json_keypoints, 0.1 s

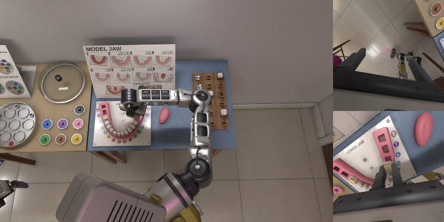R 442 -193 104, 0 0 -100, -81 -58 0, 17. L 413 375 259, 0 0 -100, 0 -100 0, 110. Base. Camera 60 -99 1207, 26 -19 -95, -61 -79 -1
{"right": {"points": [442.6, -192.3, 224.2, 457.0, -181.9, 104.1, 427.2, -203.4, 104.3]}, "left": {"points": [413.5, 375.3, 379.1, 413.5, 310.3, 259.1, 413.5, 440.3, 259.1]}, "base": [0.0, 0.0, 0.000]}

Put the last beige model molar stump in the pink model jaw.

{"right": {"points": [442.7, -192.4, 204.2, 450.2, -186.8, 84.2, 434.0, -198.5, 84.3]}, "left": {"points": [413.6, 375.3, 379.1, 413.6, 310.2, 259.1, 413.6, 440.2, 259.1]}, "base": [-0.2, 0.0, 0.000]}
